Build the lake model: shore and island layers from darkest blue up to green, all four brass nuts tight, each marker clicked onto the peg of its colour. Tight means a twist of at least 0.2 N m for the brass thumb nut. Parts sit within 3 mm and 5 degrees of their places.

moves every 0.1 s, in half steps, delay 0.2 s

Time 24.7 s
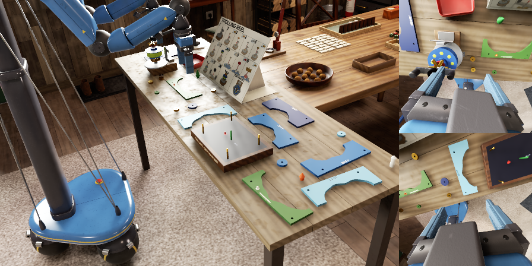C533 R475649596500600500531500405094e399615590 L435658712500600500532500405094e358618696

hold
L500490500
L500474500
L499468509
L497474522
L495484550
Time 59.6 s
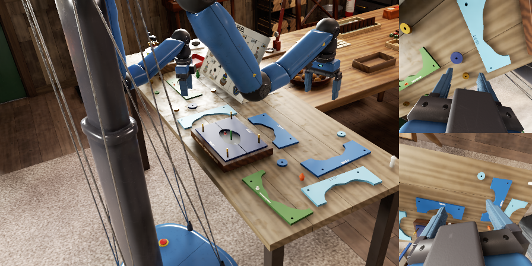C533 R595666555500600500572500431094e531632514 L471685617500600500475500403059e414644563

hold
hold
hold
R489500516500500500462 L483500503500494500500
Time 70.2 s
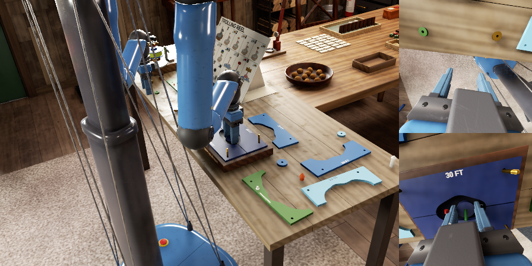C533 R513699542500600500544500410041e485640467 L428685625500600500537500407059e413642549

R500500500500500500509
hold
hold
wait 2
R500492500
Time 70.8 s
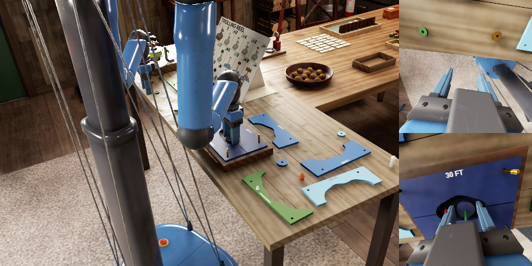C533 R513699542500600500544500410050e485640467 L428685625500600500537500407059e413642549

R500478500
R505472503500494500500
R518480510500484500500
R533490518500470500503
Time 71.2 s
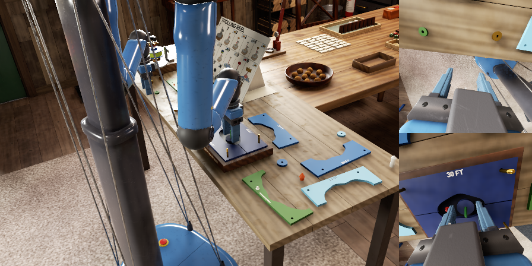C533 R513695542500600500545500411050e485640467 L428685625500600500537500407059e413642549

R548496526500456500500
R557498530500446500500
R562498533501442498500
R564498534501440498500
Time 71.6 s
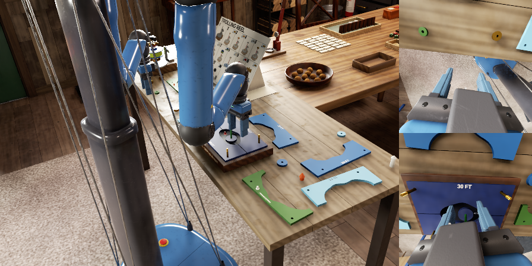C533 R523694547500600500571500429053e487642476 L428685625500600500537500407059e413642549

R562498533498440499500
R562498533498440499500
R564496534500440500500
R564498534501440498500
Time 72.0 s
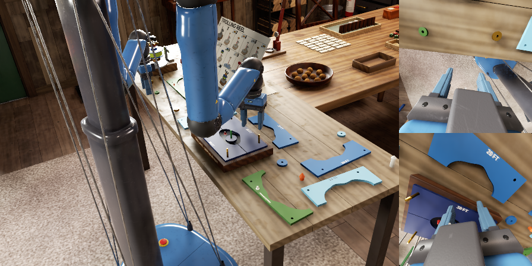C533 R537694555500600500595500468053e493644489 L428685625500600500537500407059e413642549

R562498533501440498500
R559500531500442500500
R554502530500444500500
R544504524501454498500
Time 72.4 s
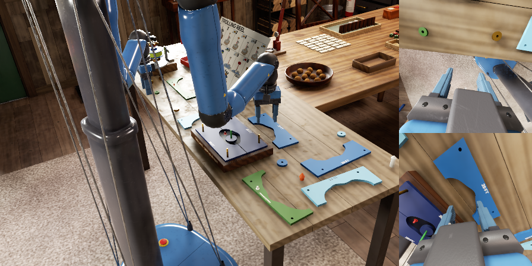C533 R552694563499600500598501518053e502643500 L428685626500600500537500407059e413642549

R532508517501470498500
R520510509499486497500
R508508503
R500504500500500500500
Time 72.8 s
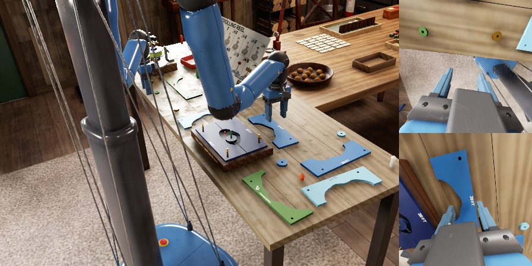C533 R559695566500600500593500537053e507641505 L428685626500600500537500407059e413642549

hold
hold
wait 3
R500516500
R500532500
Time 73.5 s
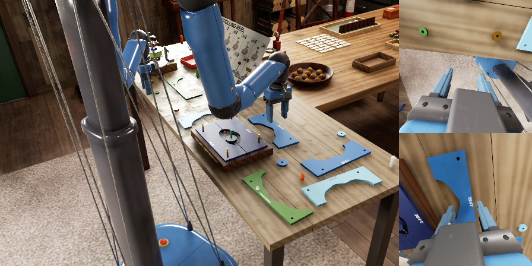C533 R559696566500600500593500537053e507641505 L428685626500600500537500407059e413642549

R500540500
R499542502
R500532500
R500518500
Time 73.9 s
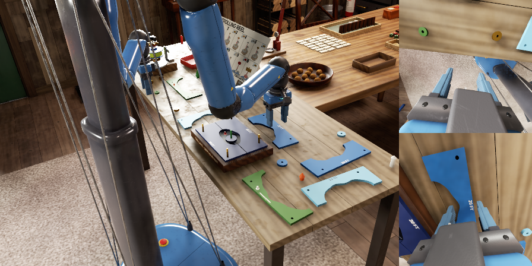C533 R559704567500600500593500537053e507641506 L428685626500600500537500407059e413642549

R500508500
hold
hold
R500500500500500500460
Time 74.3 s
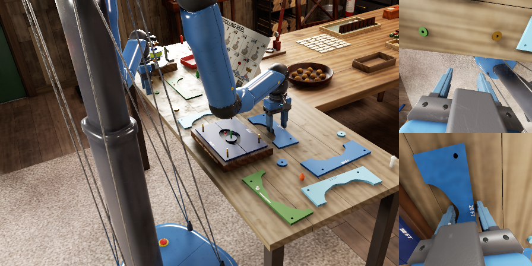C533 R559707567500600500593500537053e507641506 L428685625500600500537500407059e413642549

R500500500500500500460
R500498500500500500460
R498498499500500500460
R498500499500500500490
R500500500500500500490
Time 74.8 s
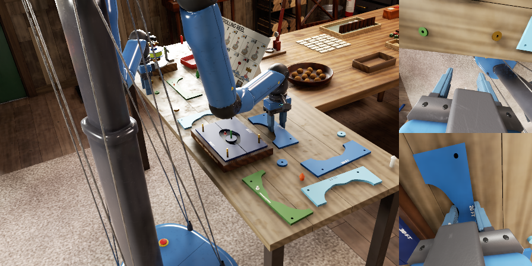C533 R559707567500600500593500537040e507641506 L428685626500600500537500407059e413642549

R500498500500500500490
hold
R500500500
hold
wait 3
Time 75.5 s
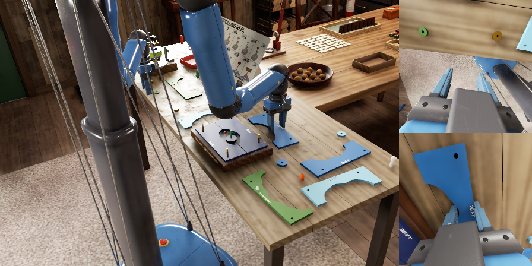C533 R559707567500600500593500537040e507641506 L428685626500600500537500407059e413642549

R500484500
R497468498
R486450493500498500500
R470438487
R452434479500496500500
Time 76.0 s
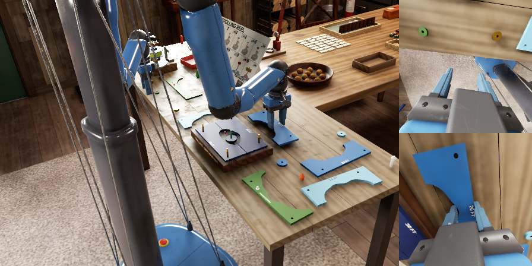C533 R556699566500600500593500538040e506642504 L428685626500600500537500407059e413642549

R436438470
R426446466499496502500
R420456464499496502500
R419470463499496502500
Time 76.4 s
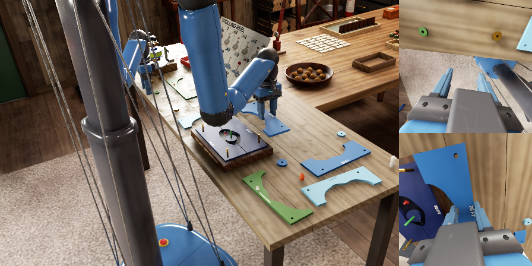C533 R542686559501600500592499540040e498643496 L428685625500600500537500407059e413642549

R420486464499496502500
R439504472
R461514483502498501500
R483514493502498501500
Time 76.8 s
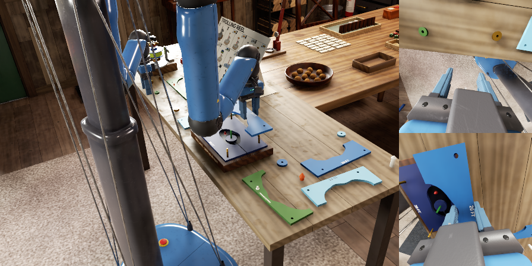C533 R528684553501600500591500542040e491643484 L428685625500600500537500407059e413642549

R496508499
R500504500
hold
hold
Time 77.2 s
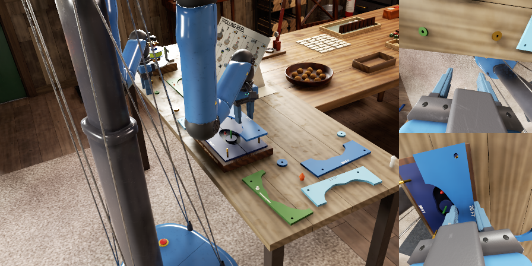C533 R526686552500600501590500543040e490643482 L428685626500600500537500407059e413642549

hold
hold
R500506500
R500512500
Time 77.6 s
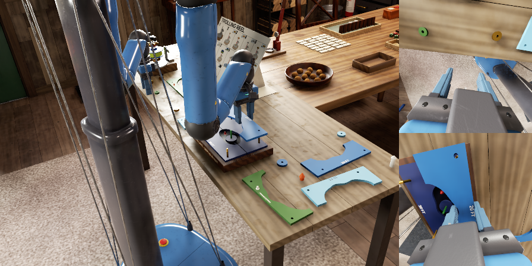C533 R526686552500600501590500543040e490643482 L428685625500600500537500407059e413642549

R500512500
R500512500
R500516500
R500520500
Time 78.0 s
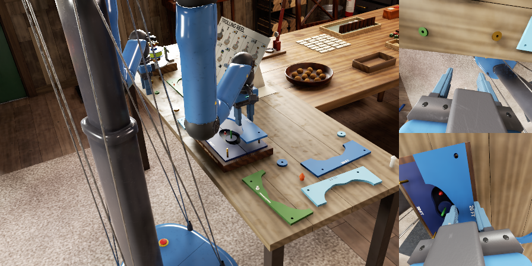C533 R526689552500600500590500543040e490643481 L428685626500600500537500407059e413642549

R500524500
R500528500
R500526500
R498520499
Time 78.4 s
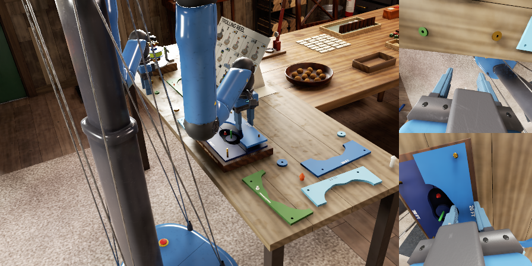C533 R526695552500600500590500543040e489643481 L428685625500600500537500407059e413642549

R500510500
hold
R500500500
R500500500500498500500
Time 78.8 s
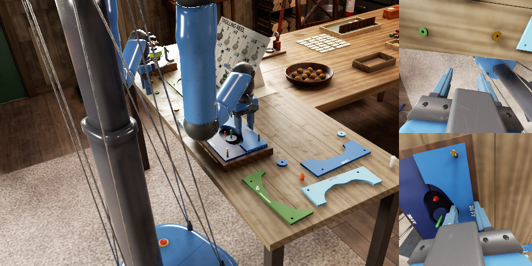C533 R526697552500600500590500543040e489643481 L428685625500600500537500407059e413642549

hold
hold
R500500500500500500514
R500500500500500500509
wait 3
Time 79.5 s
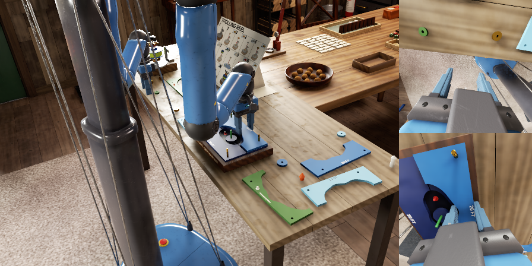C533 R526697552500600500590500544040e489643481 L428685625500600500537500407059e413642549

hold
R498496499
R498484499
R501472498500502500500
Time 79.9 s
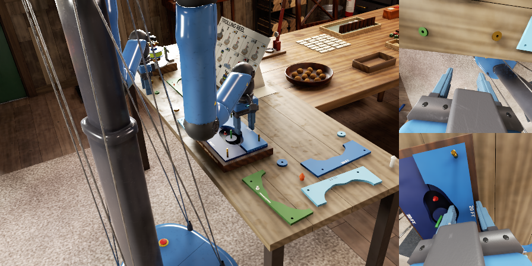C533 R526697552500600500590500544049e489643481 L428685626500600500537500407059e413642549

R515476493500510500500
R529486483500518500512
R545494473500526500500
R556500466500532500500
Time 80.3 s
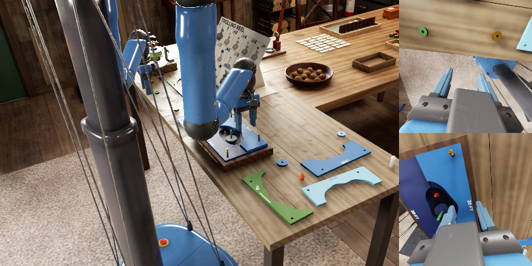C533 R529692550500600500593500537049e489643481 L428685626500600500537500407059e413642549

R559502463500536500500
R561500465500536500500
R561500465498536499500
R561502462498536499500
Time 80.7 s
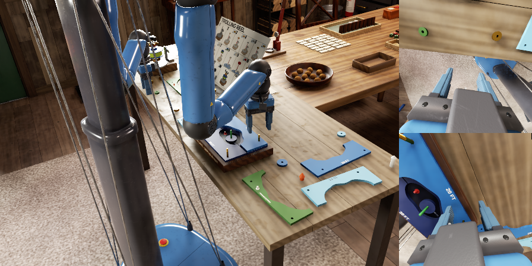C533 R544692541499600501600500508061e488643484 L428685625500600500537500407059e413642549

R561500462498536499500
R561500465498538499500
R559502463498538499500
R562500463500536500500
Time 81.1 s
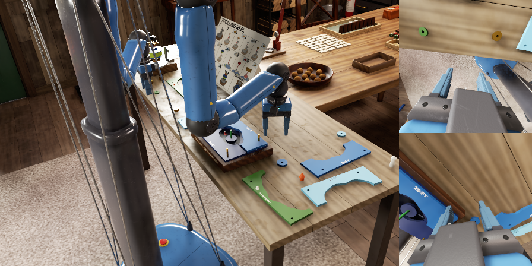C533 R555693534500600500599500483061e491643488 L428685626500600500537500407059e413642549

R559500463500536500500
R559500463498536499500
R561500465498536499500
R561500465498536499500
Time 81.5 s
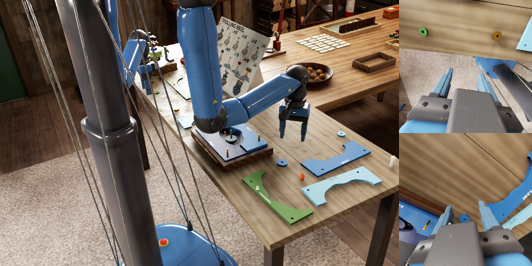C533 R571693525499600500588501453061e498643492 L428685625500600500537500407059e413642549

R559500463498536499500
R561500462500536500500
R559500463501536498500
R558500465499536497500
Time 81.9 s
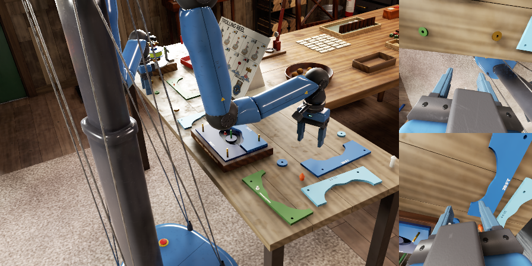C533 R584693517499600500572501431061e507642494 L428685626500600500537500407059e413642549

R558502465498536499500
R554506467500534500500
R542508475500526500500
R529510483498516499500
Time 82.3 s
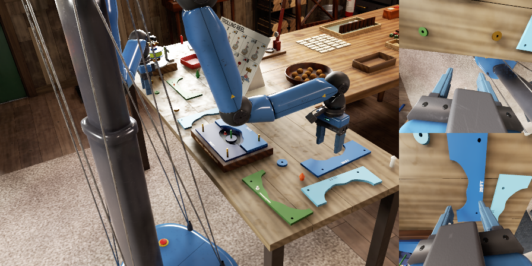C533 R595694510500600501553501415061e517640494 L428685625500600500537500407059e413642549

R514510490
R505508496500502500500
hold
hold
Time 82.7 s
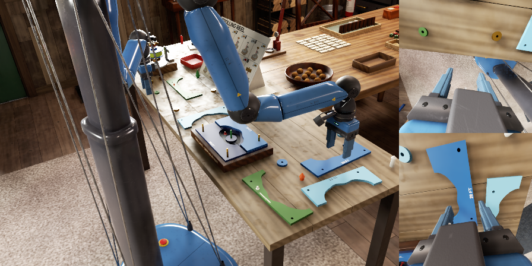C533 R600696508500600500547500412061e521639494 L428685625500600500537500407059e413642549

hold
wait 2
R499514502
R499530502
R500540500
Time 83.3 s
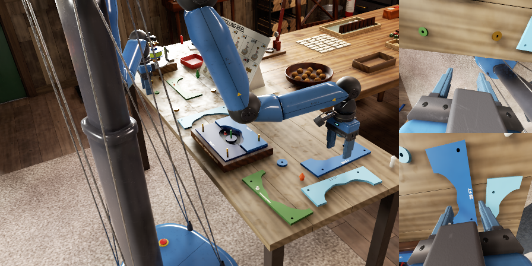C533 R600697508500600500547500412061e521639494 L428685625500600500537500407059e413642549

R500540500
R500532500
R500520500
hold
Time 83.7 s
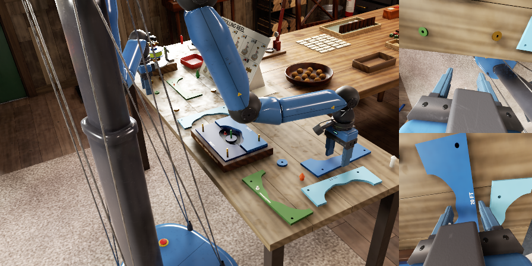C533 R600706508500600500547500412061e521639494 L428685625500600500537500407059e413642549

hold
R498500499500500500460
R498500499500500500460
R500500500500500500460
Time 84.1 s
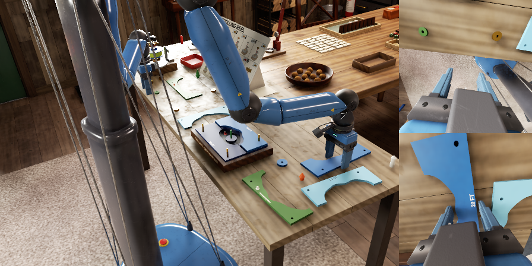C533 R599707508500600500547500412061e521639494 L428685625500600500537500407059e413642549

hold
R500498500500500500460
R500498500500500500490
R500500500500500500490
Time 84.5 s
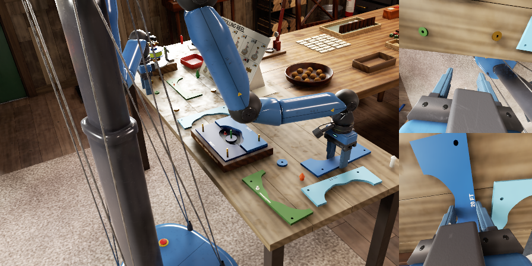C533 R599707508500600500547500412048e521639494 L428685625500600500537500407059e413642549

R500500500500500500490
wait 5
R496482502
R489464505500502500500
R469456510500514500500
R448454515500526500500
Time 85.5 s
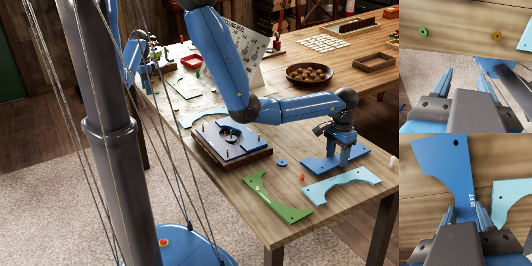C533 R599703508500600500546500411048e520640494 L428685625500600500537500407059e413642549

R432454521500534500500
R425456524500538500500
R424462525500538500500
R423468527502536501500
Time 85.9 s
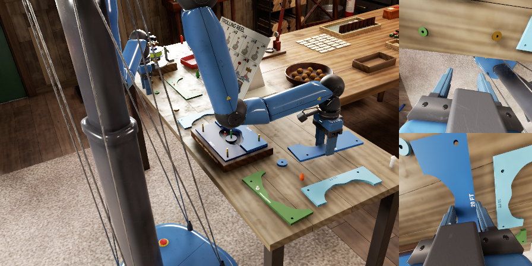C533 R585693513501600500524500403048e507642493 L428685625500600500537500407059e413642549

R421472526501536503500
R420476525501538503500
R419480526500538500500
R416482527500538500500
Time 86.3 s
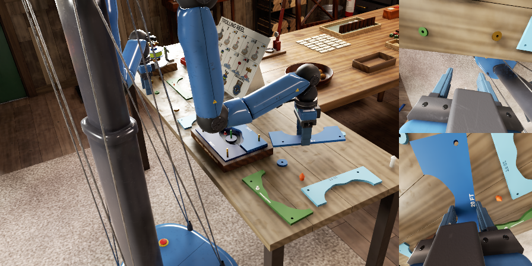C533 R568687518500600500495500400048e494644490 L428685626500600500537500407059e413642549

R416486527502538501500
R416490527502536501500
R416492527502536501500
R415496528502538501500
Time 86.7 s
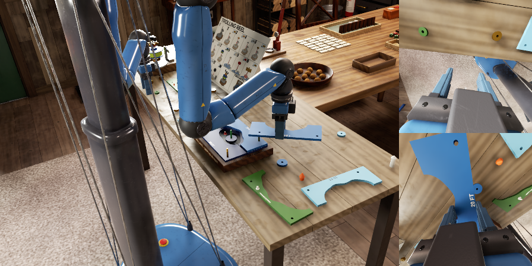C533 R547683525501600500464500407048e483643483 L428685626500600500537500407059e413642549

R415498528501538503500
R415500528501536503500
R412500529502536501500
R412500529502538501500
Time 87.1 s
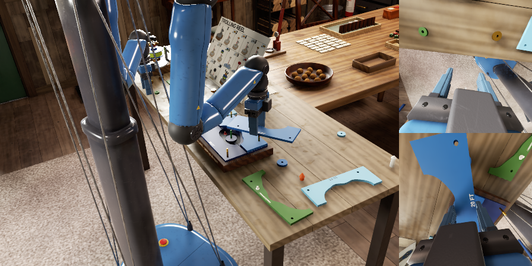C533 R530683530500600499442500418048e478640472 L428685625500600500537500407059e413642549

R415500528502538501500
R415502528502538501500
R415504528502536501500
R420504527501534503500
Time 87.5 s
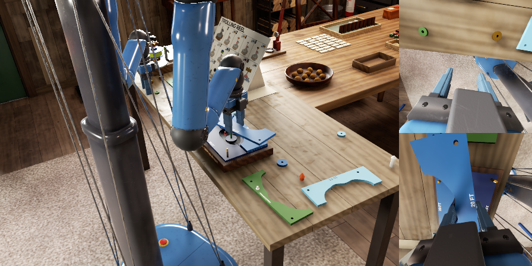C533 R509683537501600500419501441048e484639462 L428685625500600500537500407059e413642549

R436508522501528503500
R457512516499518502500
R477512508500508500500
R493508503
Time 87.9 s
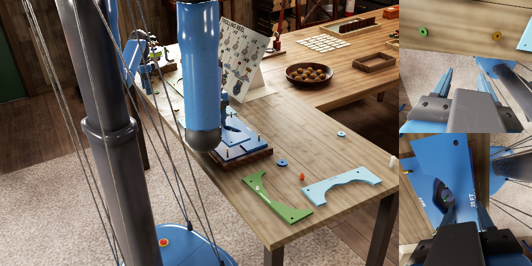C533 R497685541500600500410500456048e492639462 L428685626500600500537500407059e413642549

R500504500
R500502500
hold
hold
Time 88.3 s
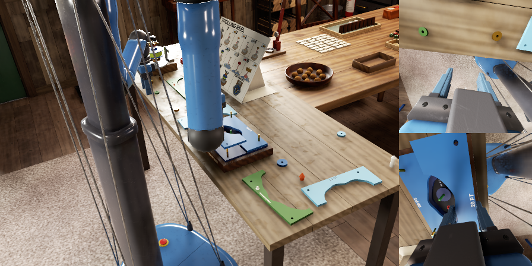C533 R496686541500600500410500457048e493639462 L428685625500600500537500407059e413642549

hold
R500504500
R498510499
R498514499
R500514500
R500516500
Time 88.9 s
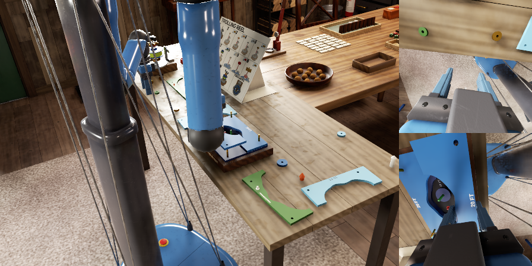C533 R496687541500600500410500457048e493639462 L428685626500600500537500407059e413642549

R500520500
R500524500
R500526500
R500526500
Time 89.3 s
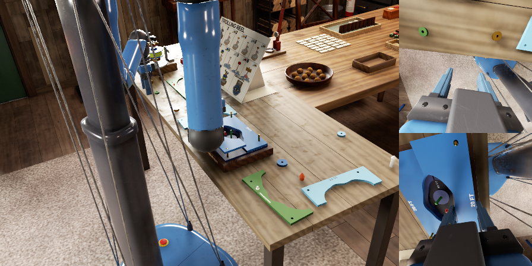C533 R496692541500600500410500457048e493639461 L428685626500600500537500407059e413642549

R500522500
hold
R500502500
hold
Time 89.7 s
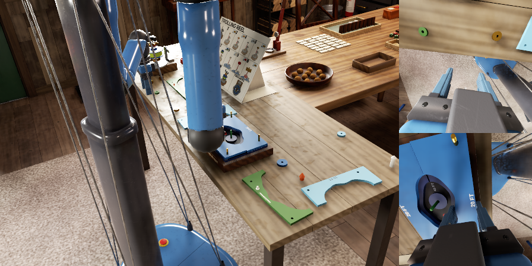C533 R496697541500600500410500457048e493639461 L428685625500600500537500407059e413642549

hold
R500500500500500500514
R500500500500500500509
hold
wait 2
